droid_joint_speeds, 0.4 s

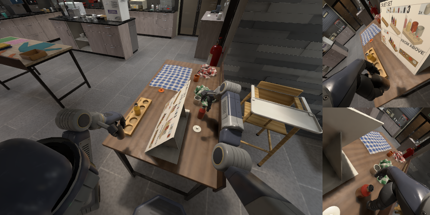R joints -15 61 14 42 0 -67 -20, 713 -56 934, 0 0 -100, 91 41 0, 75, tips 15 2 125, 24 92 126, 6 92 125, -10 40 66, -21 39 59. L joints 90 20 -50 135 39 -109 -11, 333 330 983, -1 0 -100, -100 0 1, 35, tips 16 -19 124, 24 -68 125, 6 -71 125, -10 -43 56, -22 -42 51. Torso joints 601. Base. Head 20 46. Camera 109 29 1464, 65 24 -72, 34 -94 0

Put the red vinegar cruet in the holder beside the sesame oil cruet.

[0.03, -0.11, 0.01, -0.30, 0.05, 0.40, -0.06, 0.22, 0.000, 0.000, 0.000, 0.000, 0.000, 0.000, 0.000, 0.000, 0.000, 0.000, 0.000, 0.000, 0.000, 0.000, 0.000, 0.00, 0.00, 0.00, 0.00, 0.00, 0.00, 0.00, 0.78, 0.000, 0.000, 0.000, 0.000, 0.000, 0.000, 0.000, 0.000, 0.000, 0.000, 0.000, 0.000, 0.000, 0.000, 0.000, 0.000, 0.000, 0.000, 0.000, 0.00, 0.00]
